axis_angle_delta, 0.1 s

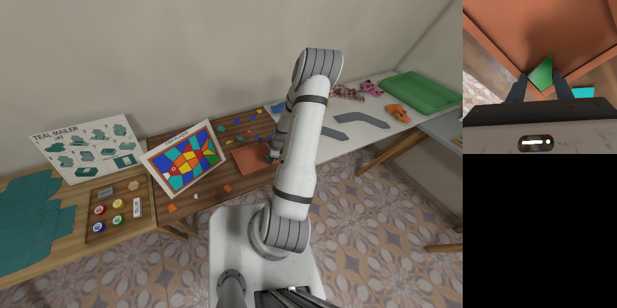R 475 -128 38, 0 0 -100, 97 -26 0, 46. Base. Camera -5 145 820, 56 -4 -83, -8 -100 0

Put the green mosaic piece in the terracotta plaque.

position: -0.1 0.0 0.0; gripper: 5.9
base: 0.0 0.0 0.0
